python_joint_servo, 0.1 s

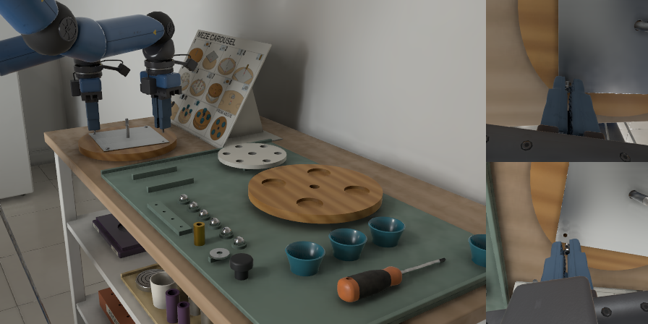R joints -42 34 57 0 -91 -167, 493 151 69, 1 0 -100, -48 88 0, 8. L joints 11 -14 116 0 -102 167, 341 268 48, 0 0 -100, -3 -100 0, 8. Torso joints 818. Base. Camera 235 -1126 429, 32 88 -34, 94 -34 0
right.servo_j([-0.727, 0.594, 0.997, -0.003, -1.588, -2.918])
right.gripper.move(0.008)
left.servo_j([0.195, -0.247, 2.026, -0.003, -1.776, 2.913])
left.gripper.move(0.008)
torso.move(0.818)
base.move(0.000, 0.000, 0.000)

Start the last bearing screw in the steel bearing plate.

right.servo_j([-0.725, 0.596, 0.992, -0.003, -1.586, -2.915])
right.gripper.move(0.000)
left.servo_j([0.197, -0.246, 2.010, -0.003, -1.766, 2.910])
left.gripper.move(0.000)
